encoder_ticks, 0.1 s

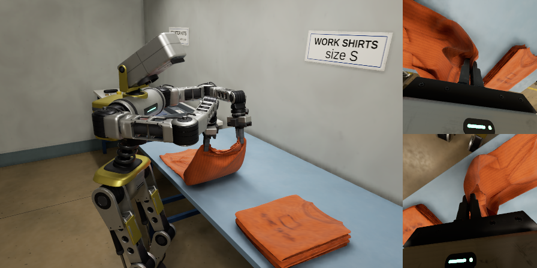R joints 91 3 -85 97 -84 89 -117, 326 88 222, -9 9 -99, -52 84 12, 5. L joints 87 59 -82 109 88 -84 -68, 454 234 219, 16 -14 -98, 87 -45 21, 4. Torso joints 444. Base. Camera 673 -1061 724, -29 89 -34, 95 31 2
3082,2082,1079,3155,1098,3063,712,5,3038,2721,1120,3287,3054,1092,1277,4,444,0,0,2048

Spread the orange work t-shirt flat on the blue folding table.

3064,2118,1059,3151,1077,3052,700,0,3019,2665,1109,3236,3028,1110,1314,0,445,0,0,2048
